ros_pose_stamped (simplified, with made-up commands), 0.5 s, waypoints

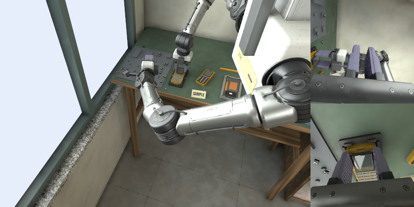R 238 -409 898, 0 0 -100, -93 36 0, 41. L 416 -297 1045, -12 -99 1, 1 1 100, 14. Base. Camera 433 661 1787, -3 -67 -74, -100 4 1
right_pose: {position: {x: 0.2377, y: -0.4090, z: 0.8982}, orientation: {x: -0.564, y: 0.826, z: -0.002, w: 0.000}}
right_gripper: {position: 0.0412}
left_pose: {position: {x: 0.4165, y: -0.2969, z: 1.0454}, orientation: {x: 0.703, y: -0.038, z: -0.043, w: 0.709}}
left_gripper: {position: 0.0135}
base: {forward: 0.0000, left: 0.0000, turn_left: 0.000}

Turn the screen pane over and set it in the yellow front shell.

right_pose: {position: {x: 0.2379, y: -0.4089, z: 0.8938}, orientation: {x: -0.564, y: 0.826, z: -0.004, w: -0.006}}
right_gripper: {position: 0.0360}
left_pose: {position: {x: 0.4164, y: -0.2969, z: 1.0454}, orientation: {x: 0.703, y: -0.038, z: -0.043, w: 0.709}}
base: {forward: -0.0001, left: -0.0002, turn_left: 0.000}
